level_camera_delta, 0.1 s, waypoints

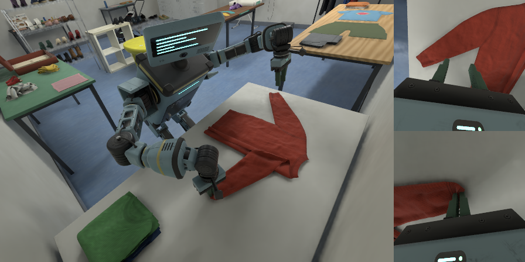R -21 655 353, 0 100 1, -85 1 -52, 4. L 365 475 830, 13 99 -12, -68 0 -74, 47. Base. Camera 669, -8 67 73, 99 12 0

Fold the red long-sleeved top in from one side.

R501502501500500500499 L500499499500500500500 B500500500
